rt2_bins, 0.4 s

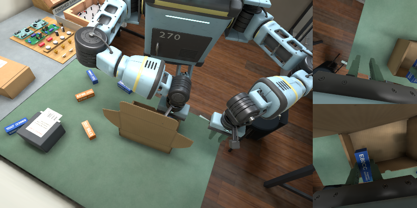R 446 -6 114, 0 -1 -100, -23 -97 1, 27. L 506 177 146, 0 0 -100, -24 -97 0, 26. Base. Camera 839 -95 777, -58 4 -82, -10 99 12

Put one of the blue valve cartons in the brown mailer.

0 132 128 79 128 128 128 199 128 128 128 128 128 128 194 128 128 128
